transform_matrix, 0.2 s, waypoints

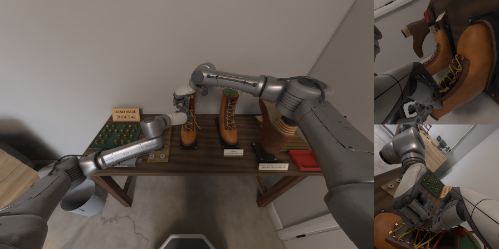R 719 28 210, 18 0 -98, 2 100 1, 0, tips 19 45 123, 19 57 124, 7 49 68, -11 47 60. L 711 26 189, 98 -8 -21, 9 100 1, 0, tips 18 -43 124, 20 -58 125, 7 -47 74, -11 -45 66. Base. Head 0 42. Camera 140 1 611, 74 0 -67, 0 -100 0
right matrix: -0.984 0.024 0.178 0.719 0.026 1.000 0.005 0.028 -0.178 0.009 -0.984 0.210; gripper: 0.000; thumb: 0.019 0.045 0.123; index: 0.019 0.057 0.124; middle: 0.007 0.049 0.068; ring: -0.011 0.047 0.060
left matrix: -0.204 0.085 0.975 0.711 0.023 0.996 -0.082 0.026 -0.979 0.006 -0.205 0.189; gripper: 0.000; thumb: 0.018 -0.043 0.124; index: 0.020 -0.058 0.125; middle: 0.007 -0.047 0.074; ring: -0.011 -0.045 0.066
base: 0.000 0.000 0.000
head: 0.000 0.732

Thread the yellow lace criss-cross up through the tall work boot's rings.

right matrix: -0.984 0.024 0.178 0.719 0.026 1.000 0.005 0.029 -0.177 0.009 -0.984 0.210; thumb: 0.019 0.042 0.122; index: 0.019 0.060 0.123; middle: 0.007 0.047 0.076; ring: -0.011 0.046 0.065
left thumb: 0.019 -0.050 0.121; index: 0.020 -0.053 0.122
